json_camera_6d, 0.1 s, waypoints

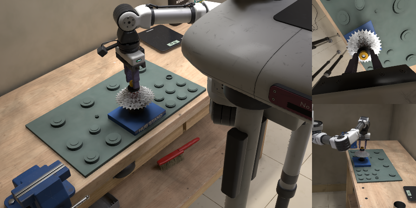R -76 -74 1200, 5 79 61, -53 -50 68, 35. Base. Camera 840, -6 -79 -62
{"arm": {"position": [-0.076, -0.074, 1.200], "rotation": [-0.846, 0.356, -0.397, -0.532, -0.498, 0.685], "gripper": 0.035}, "base": [0.000, 0.000, 0.000]}

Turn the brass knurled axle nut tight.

{"arm": {"position": [-0.076, -0.074, 1.199], "rotation": [-0.667, 0.484, -0.567, -0.743, -0.381, 0.550], "gripper": 0.035}, "base": [0.000, 0.000, 0.000]}
